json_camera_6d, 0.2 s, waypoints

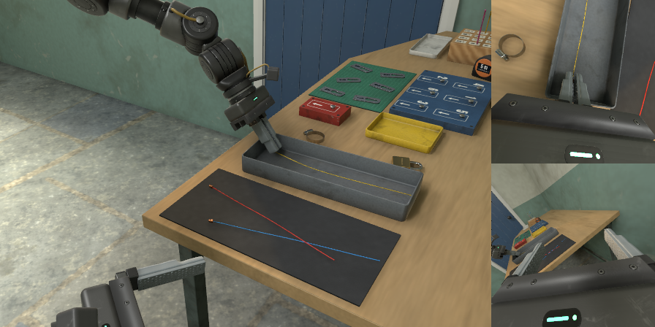R -33 153 492, 90 -17 41, 41 64 -65, 110. L 60 -38 1029, 53 83 17, -51 47 -72, 5. Camera 556, -1 -84 -54
{"right": {"position": [-0.033, 0.153, 0.492], "rotation": [0.153, -0.752, -0.642, 0.413, 0.639, -0.650], "gripper": 0.110}, "left": {"position": [0.060, -0.038, 1.029], "rotation": [0.683, -0.294, -0.669, -0.506, 0.469, -0.724], "gripper": 0.005}}

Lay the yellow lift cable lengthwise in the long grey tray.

{"right": {"position": [-0.033, 0.153, 0.492], "rotation": [0.152, -0.752, -0.642, 0.413, 0.638, -0.650], "gripper": 0.110}, "left": {"position": [0.059, -0.030, 1.035], "rotation": [0.688, -0.286, -0.667, -0.505, 0.472, -0.723], "gripper": 0.015}}
